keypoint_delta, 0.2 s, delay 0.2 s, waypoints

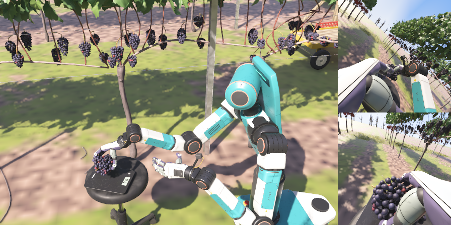R -338 1073 1238, -26 90 -35, -92 -12 36, 89, tips 15 2 123, 21 108 115, 4 104 123, -13 101 121, -28 101 99. L -33 969 1159, -33 13 93, 94 4 33, 93, tips 15 10 122, 21 -103 119, 4 -105 123, -13 -106 119, -28 -102 98. Camera 1748, -1 53 85, 100 2 0

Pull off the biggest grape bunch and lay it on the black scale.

R497526495487498506514501496t500524498i501495501m500489501r500497501l500500500 L500500499499499500499500500
